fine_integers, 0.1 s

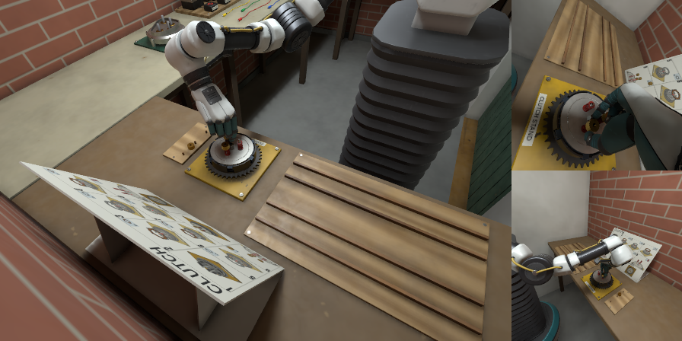R 519 -385 86, 0 0 -100, 34 94 0, 13, tips 15 27 125, 15 66 125, 6 44 73, -10 40 65, -21 39 59. Base. Camera 917 -18 558, -53 -38 -76, -52 85 -6
51870,-38549,8574,5450,30937,27,1306,1533,2717,12470,1532,6641,12531,621,4405,7334,-1015,4033,6536,-2107,3887,5903,0,0,0

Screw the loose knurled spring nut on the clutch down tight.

51856,-38550,8610,5457,30922,24,554,1534,3089,12475,1532,6250,12531,615,4376,7410,-1019,4039,6586,-2119,3904,6007,7,4,-1
